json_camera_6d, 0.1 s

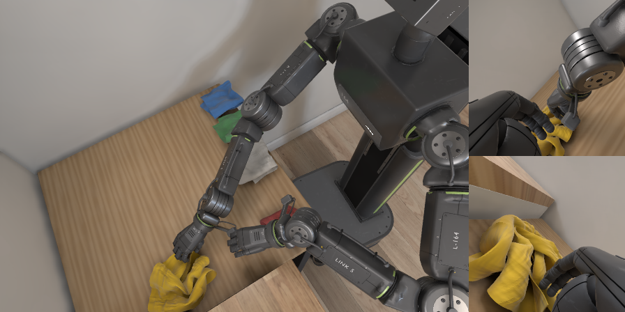R -128 292 950, -11 64 76, -74 45 -49, 27, tips 13 20 104, 18 59 105, 3 59 105, -10 59 102, -24 61 92. L 24 221 839, -18 43 89, 98 -2 21, 30, tips 13 -18 104, 18 -61 105, 4 -60 105, -10 -61 103, -23 -63 92. Base. Camera 1802, -9 -48 -87
{"right": {"position": [-0.128, 0.292, 0.950], "rotation": [0.659, 0.617, -0.431, -0.745, 0.453, -0.490], "gripper": 0.027, "thumb": [0.013, 0.020, 0.104], "index": [0.018, 0.059, 0.105], "middle": [0.003, 0.059, 0.105], "ring": [-0.010, 0.059, 0.102], "little": [-0.024, 0.061, 0.092]}, "left": {"position": [0.024, 0.221, 0.839], "rotation": [-0.109, -0.903, 0.415, 0.978, -0.024, 0.205], "gripper": 0.030, "thumb": [0.013, -0.018, 0.104], "index": [0.018, -0.061, 0.105], "middle": [0.004, -0.060, 0.105], "ring": [-0.010, -0.061, 0.103], "little": [-0.023, -0.063, 0.092]}, "base": [0.000, 0.000, 0.000]}

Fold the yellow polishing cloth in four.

{"right": {"position": [-0.128, 0.296, 0.957], "rotation": [0.660, 0.626, -0.416, -0.748, 0.491, -0.447], "gripper": 0.026, "thumb": [0.013, 0.020, 0.104], "index": [0.018, 0.059, 0.105], "middle": [0.003, 0.059, 0.105], "ring": [-0.010, 0.059, 0.102], "little": [-0.024, 0.062, 0.091]}, "left": {"position": [0.024, 0.221, 0.840], "rotation": [-0.109, -0.904, 0.414, 0.978, -0.024, 0.205], "gripper": 0.030, "thumb": [0.013, -0.018, 0.104], "index": [0.018, -0.061, 0.105], "middle": [0.004, -0.060, 0.105], "ring": [-0.010, -0.061, 0.103], "little": [-0.023, -0.063, 0.092]}, "base": [0.000, 0.000, 0.000]}
